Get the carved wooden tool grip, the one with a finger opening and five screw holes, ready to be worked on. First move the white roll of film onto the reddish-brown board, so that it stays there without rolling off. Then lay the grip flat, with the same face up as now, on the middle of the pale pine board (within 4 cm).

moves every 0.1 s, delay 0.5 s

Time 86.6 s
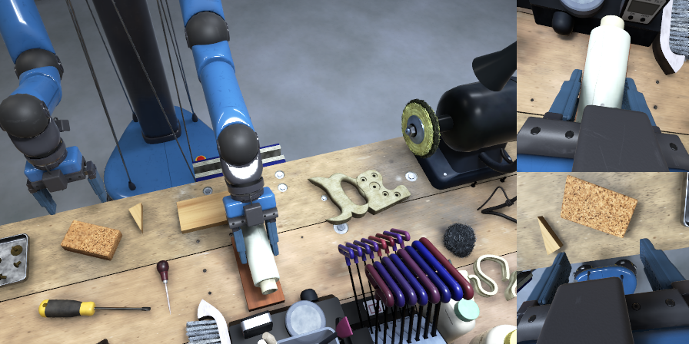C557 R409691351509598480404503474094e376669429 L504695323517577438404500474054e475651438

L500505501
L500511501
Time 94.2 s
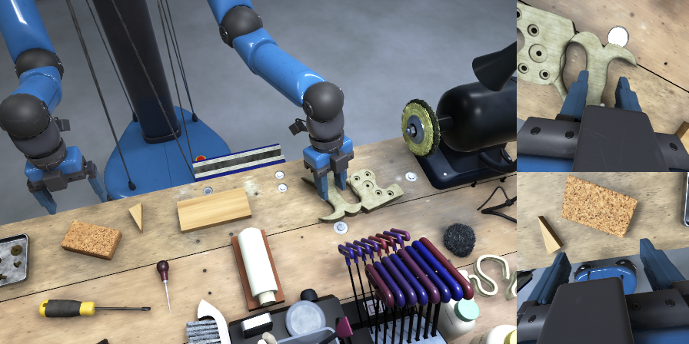C557 R409690351509598480404503474094e376669429 L543698364519594470415500447038e493655449

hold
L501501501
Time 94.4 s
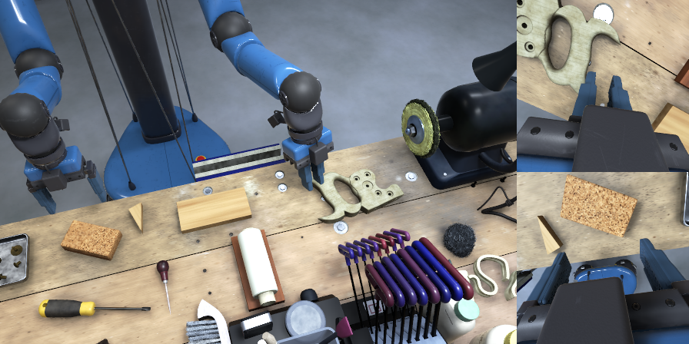C557 R409690351509598480404503474094e376669429 L531694367519594472417500444013e487661451

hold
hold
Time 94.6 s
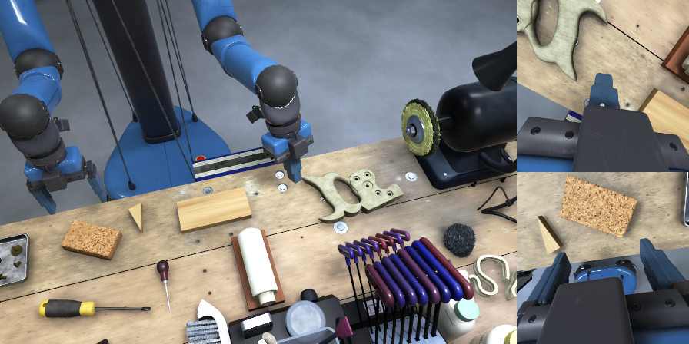C557 R409690351509598480404503474094e376669429 L522692368521594472420500440000e482665453

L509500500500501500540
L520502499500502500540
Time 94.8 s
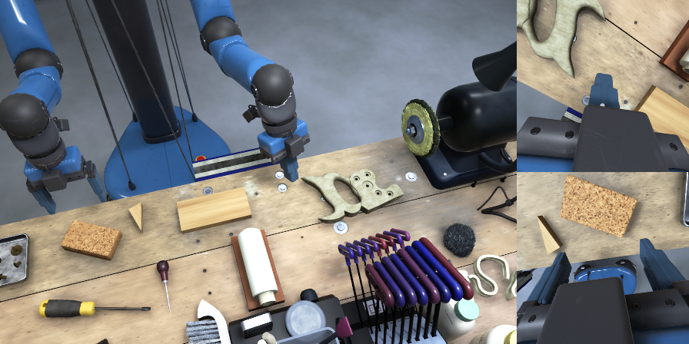C557 R409690351509598480404503474094e376669429 L522692368521594472420500440000e481666453

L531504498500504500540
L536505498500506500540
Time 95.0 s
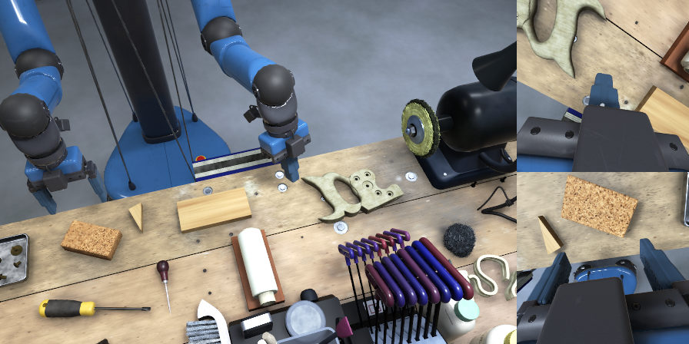C557 R409690351509598480404503474094e376669429 L523692368521594472420500440000e481666453

L534503498500506500539
L528502499500504500500
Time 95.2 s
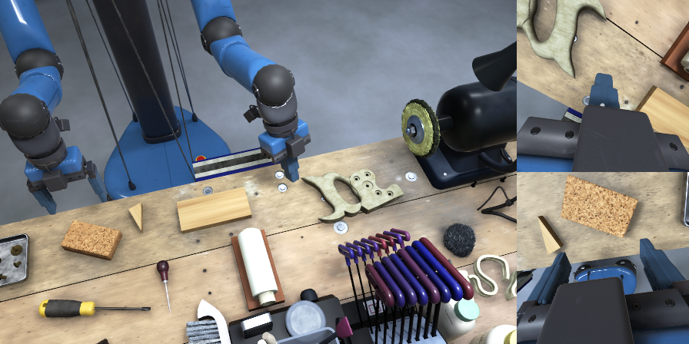C557 R409690351509598480404503474094e376669429 L523692368520594472420500441000e481666453

L521501499
L515501499
